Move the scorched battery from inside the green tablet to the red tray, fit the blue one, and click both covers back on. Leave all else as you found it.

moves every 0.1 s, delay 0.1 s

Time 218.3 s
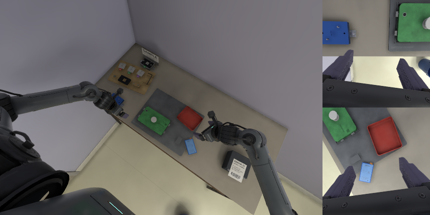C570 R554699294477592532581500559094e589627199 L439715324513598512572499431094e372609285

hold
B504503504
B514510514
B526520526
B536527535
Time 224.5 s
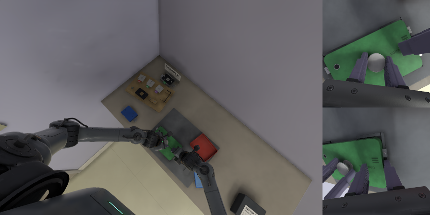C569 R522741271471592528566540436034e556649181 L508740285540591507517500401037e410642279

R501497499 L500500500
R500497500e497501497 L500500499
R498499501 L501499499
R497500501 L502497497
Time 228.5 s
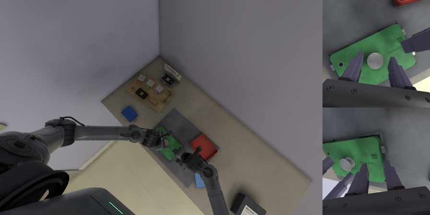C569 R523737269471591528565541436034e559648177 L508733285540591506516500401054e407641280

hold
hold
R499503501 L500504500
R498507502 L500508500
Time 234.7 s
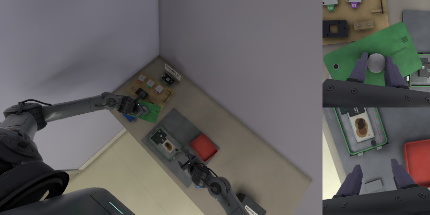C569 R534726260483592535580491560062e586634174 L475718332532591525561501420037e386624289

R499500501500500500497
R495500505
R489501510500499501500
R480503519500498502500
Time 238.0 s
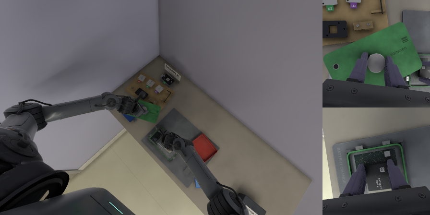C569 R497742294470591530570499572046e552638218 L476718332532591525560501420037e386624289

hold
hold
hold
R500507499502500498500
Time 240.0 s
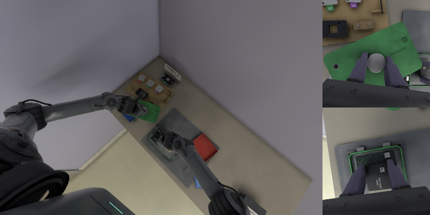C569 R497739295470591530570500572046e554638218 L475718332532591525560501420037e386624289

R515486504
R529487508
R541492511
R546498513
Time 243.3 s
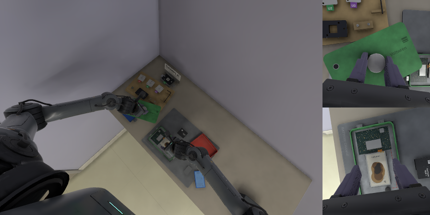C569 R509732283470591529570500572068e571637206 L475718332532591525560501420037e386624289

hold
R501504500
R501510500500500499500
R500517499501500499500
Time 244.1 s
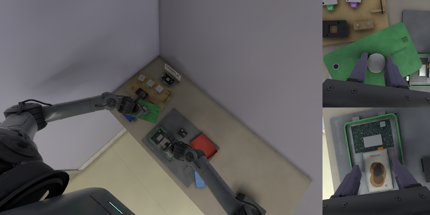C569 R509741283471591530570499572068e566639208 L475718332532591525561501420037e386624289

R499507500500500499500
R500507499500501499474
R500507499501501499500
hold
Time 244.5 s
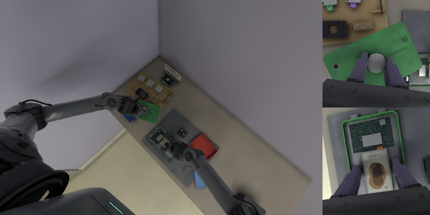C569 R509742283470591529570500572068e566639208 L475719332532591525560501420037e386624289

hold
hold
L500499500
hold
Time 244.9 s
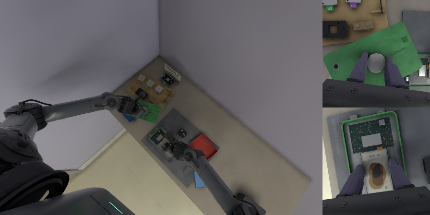C569 R509742283471591530570499572054e566639208 L475718332532591525561501420037e386624289

hold
R499507499
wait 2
R499507499502500498500
R499506499503500497500
R499506499504500496500
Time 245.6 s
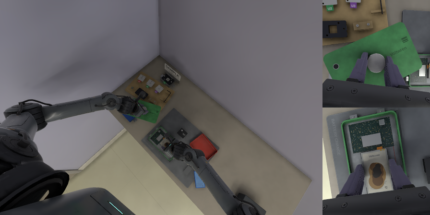C569 R509742283472591530570498572054e566639208 L476718332532591525560501420037e386624289

hold
R499506499502501498500
R499505499503501497500
R498502500502500498500
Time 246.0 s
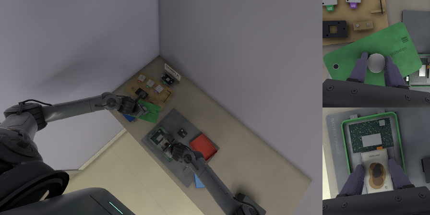C569 R509742283474591533570494571054e566639206 L476718332532591525560501420037e386624289

R498500501499500501500
R498498501497501503500
R499497501496500504500
R499497500497500503500
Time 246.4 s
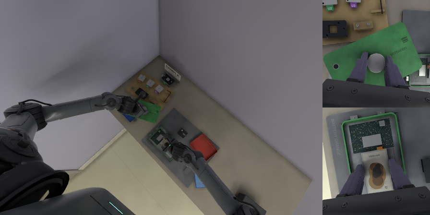C569 R509741283472591531570497571054e566639208 L475718332532591525561501420037e386624289

hold
R500500500
hold
R500499501
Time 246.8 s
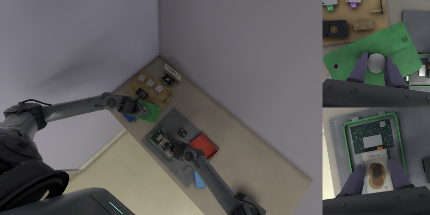C569 R509741283471591529570500571054e566639208 L475718332532591525560501420037e386624289

R500494500
R502488500
R507480500
R515475499500501500500
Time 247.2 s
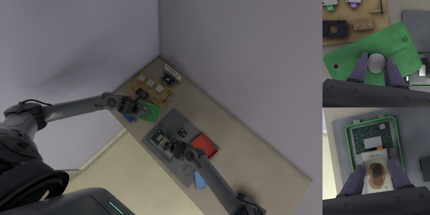C569 R510735283471591529570500571054e570637207 L475718332532591525560501420037e386624289

R529482497500503500500e522494485
R541494496500504501500
R547500496500504501500
R548501497500504500500
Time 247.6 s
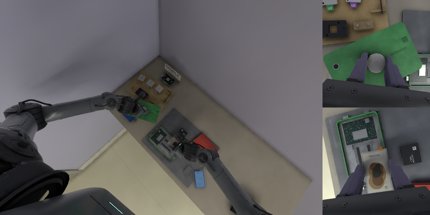C569 R526731281472591531574500567054e580634200 L476718332532591525560501420037e386624289

R548502497500504499500
R548502497500504500500
R548502497500504500500
R547502496500504500500
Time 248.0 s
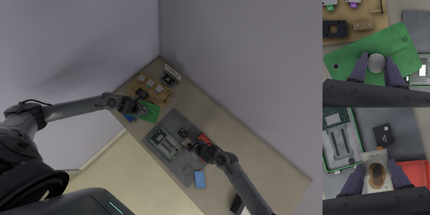C569 R548732280474591532578500563054e588630196 L476718332532591525560501420037e386624289

R543501497501504500500
R537501498501503500500
R526501498500502500500
R515500499500502500500
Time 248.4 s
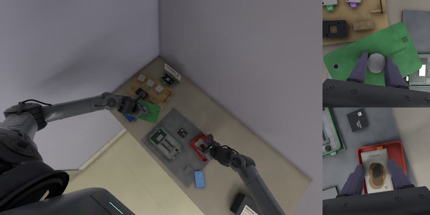C569 R564732279475591534581500559054e592627193 L476718332532591525560501420037e386624289

R507501499
hold
hold
hold
hold
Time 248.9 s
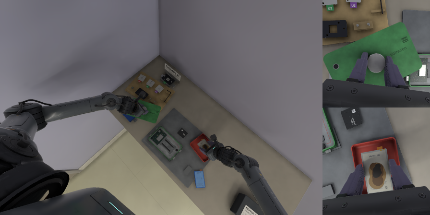C569 R566732278476591535582499558054e592626193 L475718332532591525560501420037e386624289

R500505500
R500512500
R499518500
R500521500
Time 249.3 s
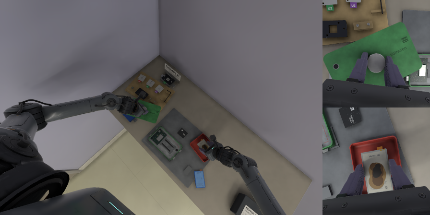C569 R566737278476591534581500558054e590628195 L475718332532591525561501420037e386624289

R500516501
R500510500
hold
hold
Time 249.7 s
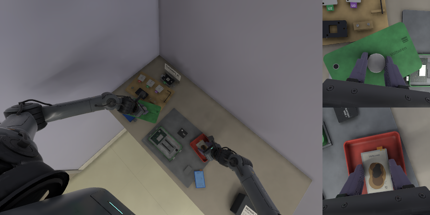C569 R566742278476591535581499558054e587630197 L475718332532591525560501420037e386624289

hold
hold
R500500500500500500510
R500500500500500500509
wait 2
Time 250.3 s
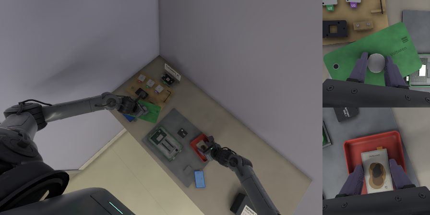C569 R566742278476591535581499558064e587630197 L475718332532591525560501420037e386624289

hold
hold
R500497500
R500491500
R500480500
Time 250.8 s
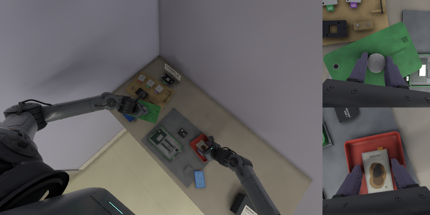C569 R566740278476591535582499558063e588629196 L475718332532591525560501420037e386624289

R500468498e516491483
R498468487499505500505
R494481469499512500500
R490494456499516500500
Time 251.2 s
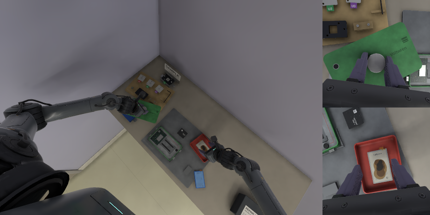C569 R564728272480591536586499551063e594626184 L476718332532591525560501420037e386624289

R490501452499517500500
R491503454500518500500
R490504454500518500500
R490505454499517500500
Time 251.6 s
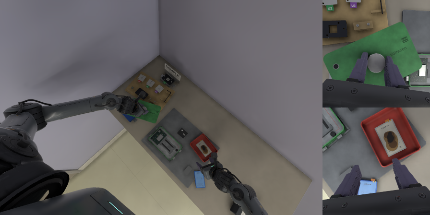C569 R560729251490591539597500525068e595625164 L475718332532591525560501420037e386624289

R491504457499516500500
R493503466500513500500
R495502477500508500500
R498501488500505500500
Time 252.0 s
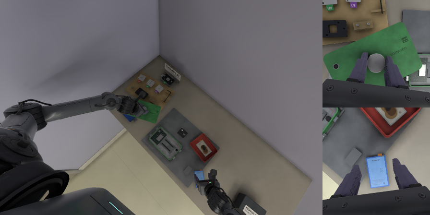C569 R557730235498592539600500506068e593623153 L475718332532591525560501420037e386624289

R500501496500502500500
hold
hold
hold
R499504501501500501500
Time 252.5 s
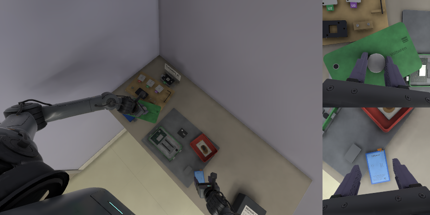C569 R557731234498592539600500504068e593623152 L475718332532591525560501420037e386624289

R500510501502499502500
R500518501503499503500
R500522501503499504500
R500520501503499503500
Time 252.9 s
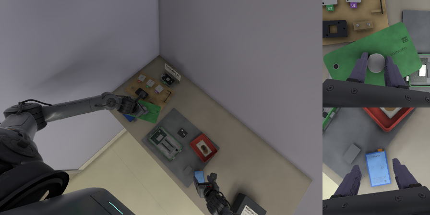C569 R557736235494590542600504505068e591625153 L476718332532591525561501420037e386624289

R500515501
R500511500
R500507500
R501504500
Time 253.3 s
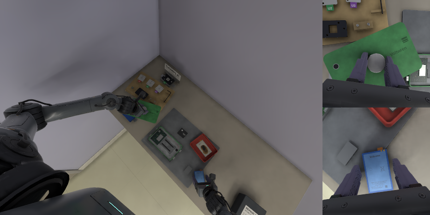C569 R556743235492589544600505506068e589628155 L475718332532591525561501420037e386624289

hold
hold
R500499500500500500474
hold
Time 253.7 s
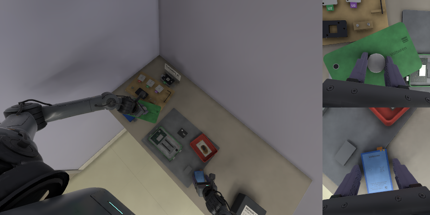C569 R557743235493589544600505506068e589628155 L475718332532591525560501420037e386624289

R500500500
hold
hold
hold
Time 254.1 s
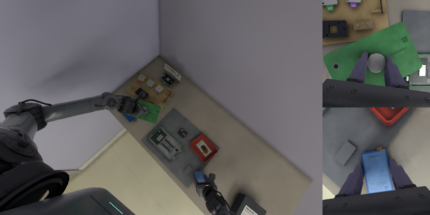C569 R557743235493589544600505506054e589628155 L475718332532591525560501420037e386624289

hold
hold
R500494500500500500490
R499487501500499500500
R497477504500498500500
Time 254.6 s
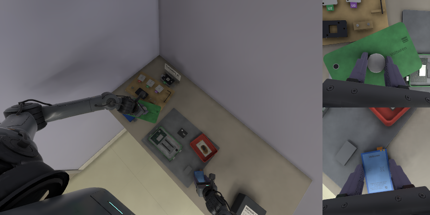C569 R556741235492589544600505506054e590627154 L475718332532591525560501420037e386624289

R491470510500496500500
R479478521499491499500
R466492533499486499500
R460498539500484499500
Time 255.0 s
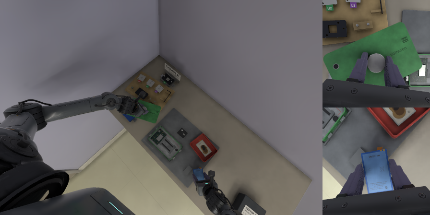C569 R550732242489590543598504517054e591627159 L476718332532591525561501420037e386624289

R461500538499483498500
R463500537499483498500
R462500538499483498500
R462500538499483498500
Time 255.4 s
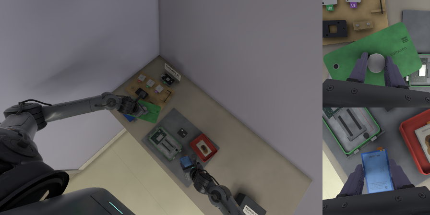C569 R533732259481590538591502542054e585635178 L475718332532591525561501420037e386624289

R462500538499484498500
R463499537500484499500
R464501535500484499500e472505544
R472509528499488498500
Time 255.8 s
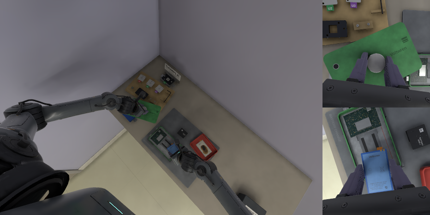C569 R516732276474591532577500564054e574638199 L475718332532591525561501420037e386624289

R481516518499492499500
R492518508500496500500
R499515502
R500508499
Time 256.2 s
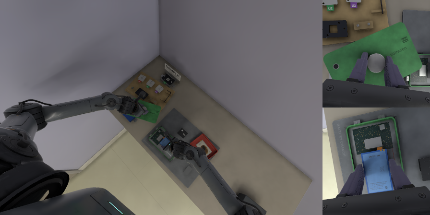C569 R509739283472592528570500571054e566639207 L476718332532591525560501420037e386624289

hold
hold
hold
R501502501
R501503501
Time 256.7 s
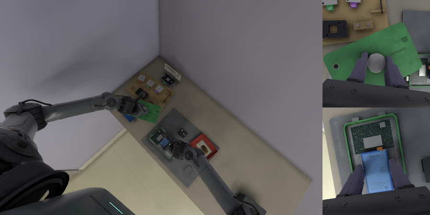C569 R509740283472592528570500571054e565639208 L475718332532591525560501420037e386624289

R500503500
R500504500500500500510
R500503500500500500506
hold
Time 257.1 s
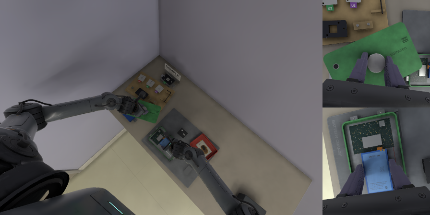C569 R509742283472592528570500571054e565639208 L476718332532591525560501420037e386624289

hold
R500499500
R501496500
R501493500
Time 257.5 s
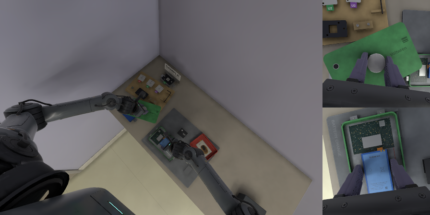C569 R509741283472592528570500571060e565639208 L475718332532591525560501420037e386624289

R500495501
R498498501
hold
hold
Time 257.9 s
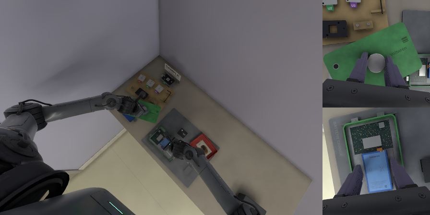C569 R509739283472592528570500571060e566639208 L475718332532591525560501420037e386624289

R500500500500499500472
hold
R500500500500500500500
hold
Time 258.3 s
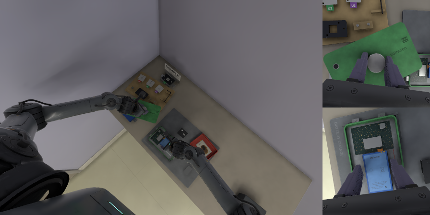C569 R509739283472592528570500572060e566639208 L475718332532591525560501420037e386624289

hold
hold
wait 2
R500501500
R501505500
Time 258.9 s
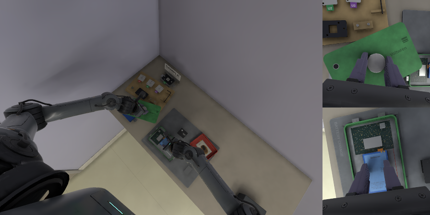C569 R509740283472592528570500572032e566639208 L475718332532591525560501420037e386624289

R501508500
R501509499
R501511499
R501513498
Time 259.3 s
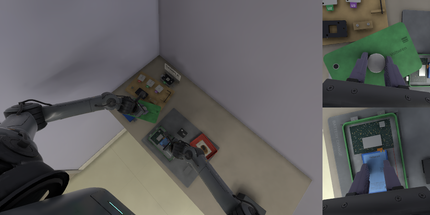C569 R509741283472592528570500572032e565639208 L476718332532591525560501420037e386624289

R502515498
R502516497
R502515498
R501509499
R500503500
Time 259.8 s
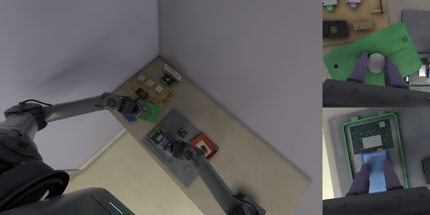C569 R509741283472592528570500572032e565639208 L475719332532591525561501420037e386624289

R499502500
hold
hold
R499496500
R501489501500500500527
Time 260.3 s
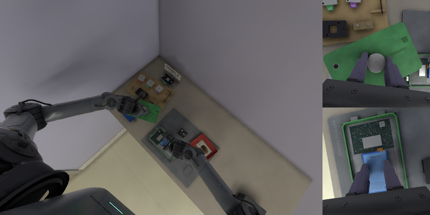C569 R509741283472592527570500572032e565639208 L475718332532591525561501420037e386624289

R510481509
R519479518501500501500
R529486527e508491510
R534495532501500501500
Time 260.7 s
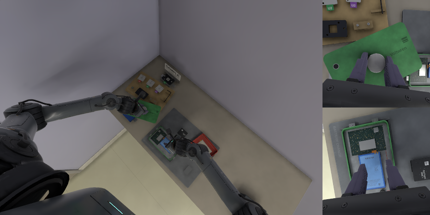C569 R515733288471592528570500572056e570636211 L476718332532591525560501420037e386624289

R534498533
R532499530501500501500
R523500521
R513500512
